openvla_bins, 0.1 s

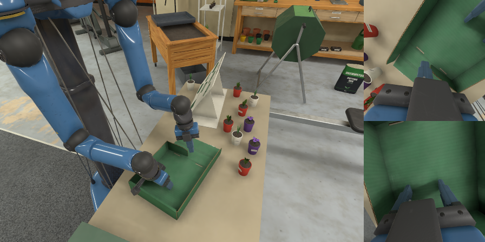R -81 256 862, 21 52 83, 84 34 -43, 70. L 42 122 900, 21 82 54, -98 14 17, 0. Base. Camera 1573, -3 -76 -65

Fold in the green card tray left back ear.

128 128 128 128 128 128 189 147 130 126 127 120 123 1 128 128 128
